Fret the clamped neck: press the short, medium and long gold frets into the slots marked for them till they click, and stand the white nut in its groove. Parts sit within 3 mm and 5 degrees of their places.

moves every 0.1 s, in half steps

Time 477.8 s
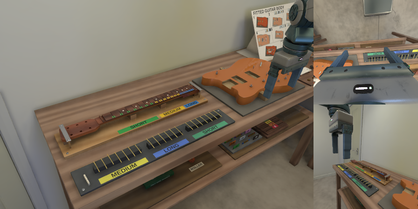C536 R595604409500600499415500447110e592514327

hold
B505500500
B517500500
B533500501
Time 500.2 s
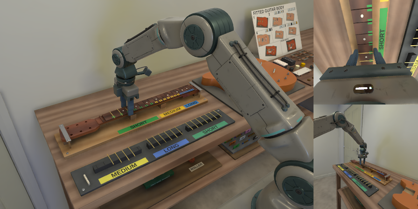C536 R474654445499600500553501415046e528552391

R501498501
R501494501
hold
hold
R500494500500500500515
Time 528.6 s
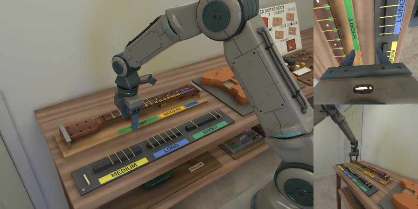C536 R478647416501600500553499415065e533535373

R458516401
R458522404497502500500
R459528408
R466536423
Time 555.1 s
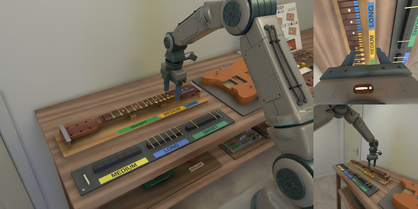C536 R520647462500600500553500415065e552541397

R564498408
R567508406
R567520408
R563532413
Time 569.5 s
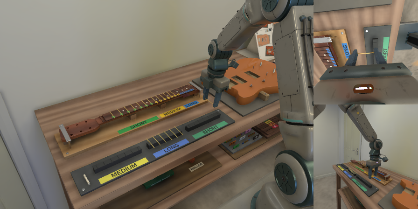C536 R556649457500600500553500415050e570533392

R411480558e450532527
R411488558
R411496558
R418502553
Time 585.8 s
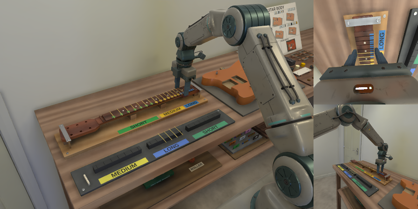C536 R531654481500600500553500415054e557553408

hold
R500494500500500500500
hold
R500496500
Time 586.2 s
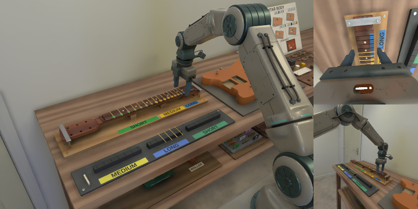C536 R531653481500600500553500415069e557552408

R501484499
R496474484
R486472458
R473476428
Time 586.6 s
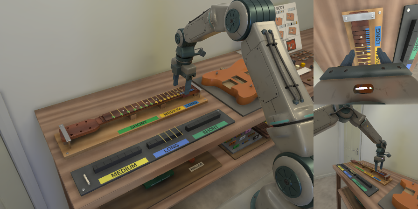C536 R529648476500600500553500415069e557548404

R466482404
R464490392
R464496390
R464502390
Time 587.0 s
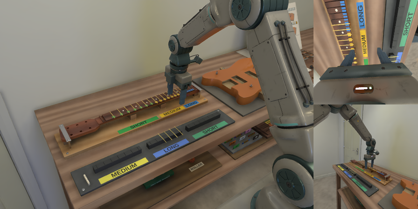C536 R522646453500600501553500415069e555536392

R464506390
R462510388
R462514388
R465522391e478480452
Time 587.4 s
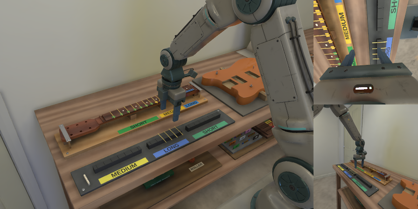C536 R514649430500600501553500415069e552529380

R467530398e473486459
R472536415
R480542441
R489542469
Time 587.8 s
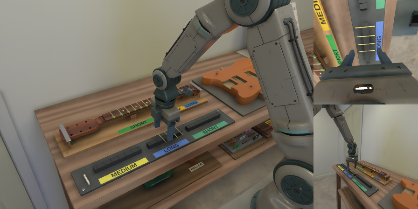C536 R509656414500600500553500415069e546528374

R494536489
R499524499
R503512500
hold
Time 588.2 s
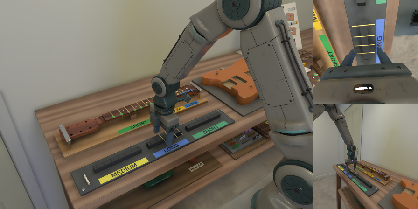C536 R509661414500600500553500415069e544530376

R500500500
hold
R500500500500500500460
R500500500500500500460
R500500500500500500460
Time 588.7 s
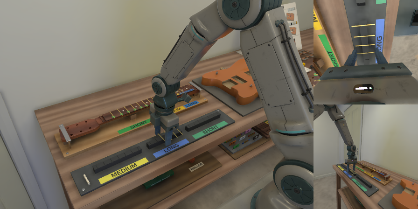C536 R509661414500600500553500415054e544530376

R500500500500500500490
R500492500500500500490
R500482500500500500490
R506468511
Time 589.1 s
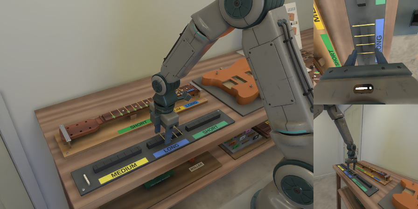C536 R509658414500600500553500415054e545529375

R513458530
R521456555
R528460579
R534468593
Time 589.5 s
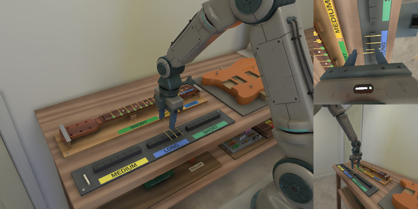C536 R513650427500600500553500415054e550528377

R538474601
R538480601
R538484601
R538486601
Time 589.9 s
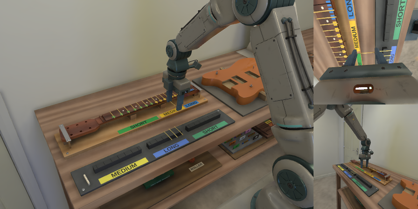C536 R521646448500600500553500415054e554532386

R538488601
R538490601
R536492602e508544551
R534496596e505546551
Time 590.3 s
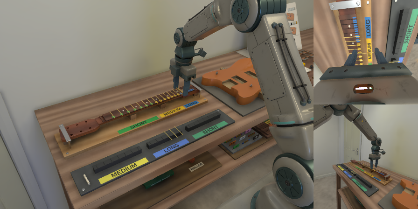C536 R529644469500600500553500415054e557540397

R532500586e508546548
R528502571e510542541
R520506551
R510506530
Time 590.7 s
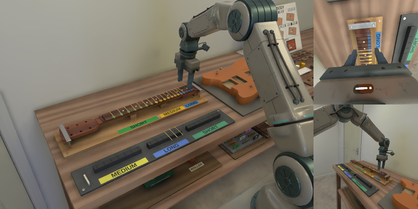C536 R534645482500600500553500415054e559549405

R503504511
hold
R500500500
hold
R500510500
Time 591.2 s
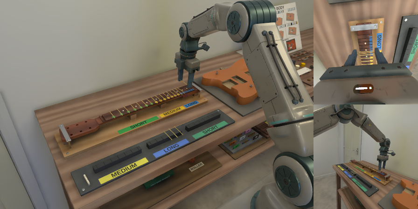C536 R534645483500600500553500415054e559550406

R500528500
R499538499
R500534500
R500524500
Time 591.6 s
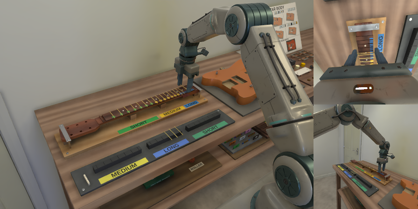C536 R534651483500600500553500415054e558552408

R500520500
R499520501
R500520500
R500518500
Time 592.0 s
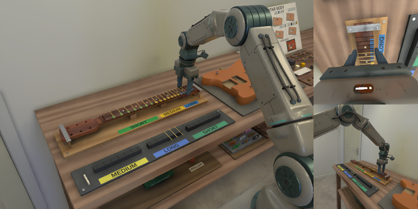C536 R534654483500600501553501415054e558554409

R500504500
R500496500
hold
hold
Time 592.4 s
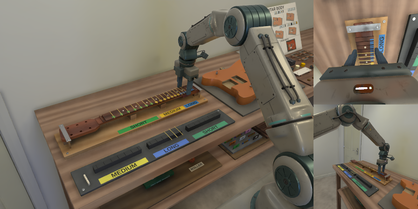C536 R534654483500600500553500415054e558553409

R500494500500500500515
hold
R500496500
hold
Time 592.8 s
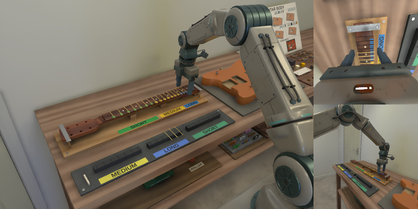C536 R534653483500600500553500415069e558553409

R500500500
R500488500
R499476496
R493470473
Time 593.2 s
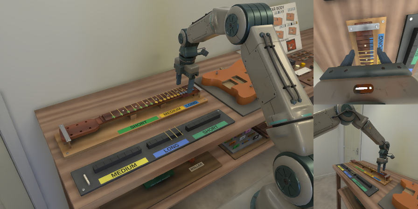C536 R534650482500600500553500415069e558552408

R483474443
R475480415
R469488398
R468494391
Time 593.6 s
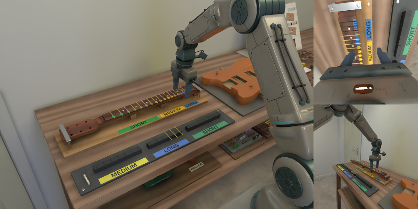C536 R528646464500600500553500415069e557541398

R467498390
R467504390
R467508392
R467512392
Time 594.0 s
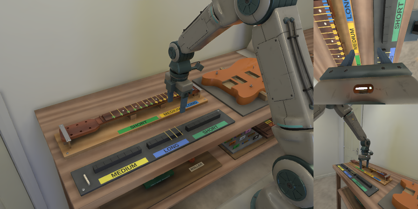C536 R521647442500600501553500415069e555531385

R467518392e480474449
R468526397e478482455
R472534407e478490466
R479540431
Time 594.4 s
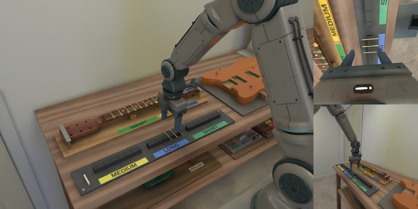C536 R515653421500600500553500415069e551527376

R487542456
R494540480
R499532493
R500516500
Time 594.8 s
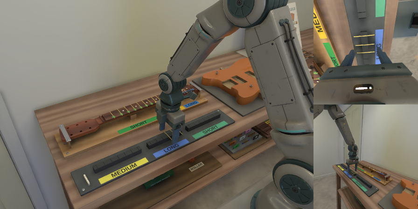C536 R514661417500600500553500415069e547530377

hold
hold
hold
R500500500500500500460
R500500500500500500460
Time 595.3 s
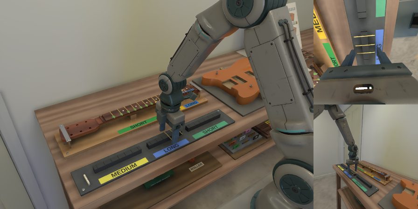C536 R514661417500600500553500415054e547530378

R500500500500500500460
R500500500500500500490
R500494500500500500490
R500482500500500500490
R503470511
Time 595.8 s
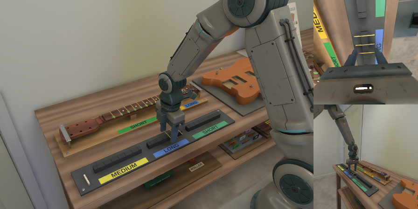C536 R514659417500600500553500415054e547529377

R511458528
R520456554
R527460578
R531470591
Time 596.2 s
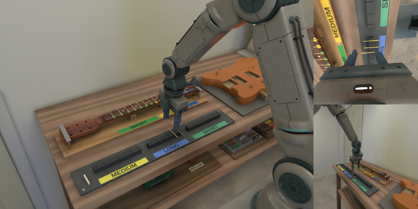C536 R517651427500600500553500415054e552528378

R533476596
R535480598
R533484599
R533486599
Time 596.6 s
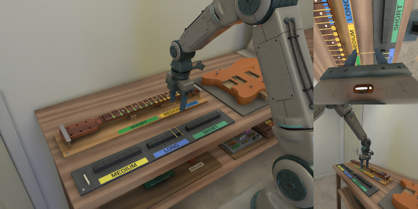C536 R524646448500600500553500415054e556532387

R532488598
R533492599
R533494599
R532496595
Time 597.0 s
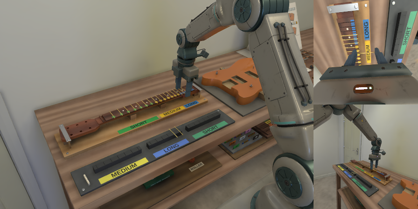C536 R531644468500600499553499415054e559540398

R528498585
R524504569
R515508550
R510506530
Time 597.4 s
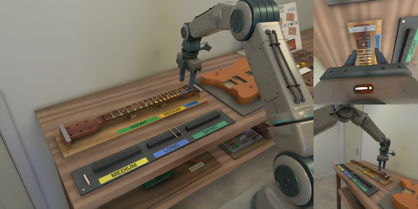C536 R536645483500600499553499415054e560550407

R504502513
hold
hold
R499500499
hold
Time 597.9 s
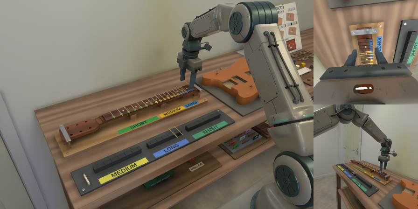C536 R537645485500600500553500415054e561551408

R499500499
hold
R499500499
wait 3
R500516500
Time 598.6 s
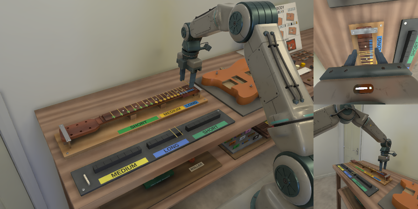C536 R536646485500600500553500415054e560551408

R501532501e490512507
R501536501
R500528500
R500522500
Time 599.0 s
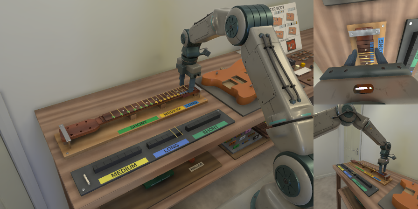C536 R536652485500600500553500415054e559553409

R500520500
R500520500
R500522500
R500512500
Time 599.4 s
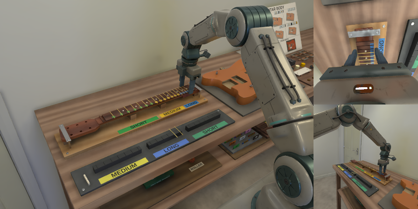C536 R537654485500600500553500415054e559554410

R500498500
R499496499
hold
hold
R500496500500500500515
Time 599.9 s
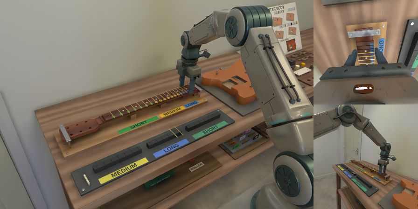C536 R537654485500600500553500415054e559554410

hold
hold
hold
R500494500
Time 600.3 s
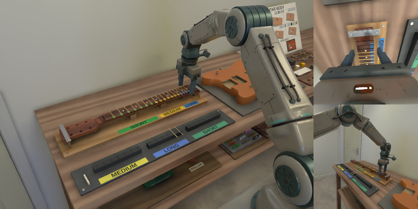C536 R536653485500600500553500415069e559554410

R500480500
R496472484
R490470459
R481476429
